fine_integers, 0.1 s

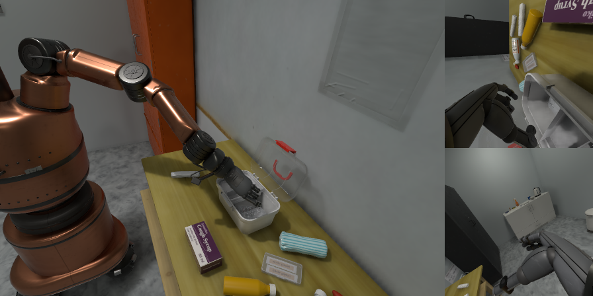R 504 2 360, 62 73 -29, 74 -66 -11, 81, tips 13 -10 103, 18 89 104, 3 90 105, -11 90 102. L 585 650 110, -9 65 -76, -99 -14 -1, 38, tips 12 -5 96, 13 -75 97, 5 -37 62, -8 -34 55. Camera 985 345 589, -75 38 -54, 43 90 3
50401,167,36005,-19951,-7981,-14109,8060,1252,-1033,10330,1775,8897,10428,330,8961,10529,-1055,8988,10218,58489,64973,10991,-19478,16888,7166,3834,1242,-463,9597,1269,-7455,9692,540,-3658,6200,-826,-3371,5527

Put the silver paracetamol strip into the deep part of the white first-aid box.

50397,176,35996,-19949,-7981,-14119,8060,1251,-1032,10330,1776,8897,10428,329,8961,10529,-1056,8988,10219,57546,64731,13738,-19480,16889,7159,4044,1242,-263,9897,1269,-7755,10192,541,-3660,6212,-828,-3375,5464
